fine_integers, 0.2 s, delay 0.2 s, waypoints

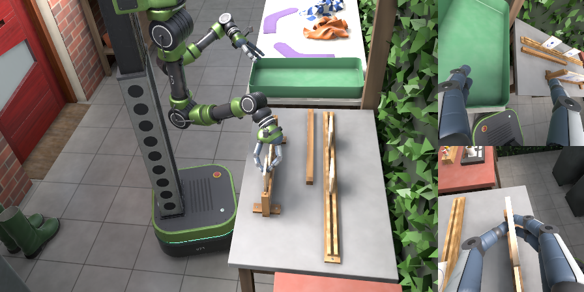R 330 -564 180, -28 -68 -67, -94 35 3, 2, tips 0 -9 144, 12 9 146, -12 10 146. L 429 142 192, 60 -51 -62, -33 -86 38, 126, tips 0 75 145, 12 -74 147, -12 -74 147. Base. Camera 168 -1556 1220, 1 74 -67, 99 -11 -11
32962,-56442,18020,13715,-19476,5645,201,0,-940,14427,1151,943,14640,-1152,1000,14581,42884,14230,19197,24411,-2352,9811,12610,0,7517,14543,1151,-7406,14654,-1152,-7406,14654,0,0,0

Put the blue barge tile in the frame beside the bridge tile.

33065,-56451,13256,13836,-19358,5639,0,0,997,13421,1151,-748,13851,-1152,-437,13915,42881,14232,19210,24423,-2266,9832,12610,0,7520,14542,1151,-7410,14652,-1152,-7410,14652,-26,-69,-1
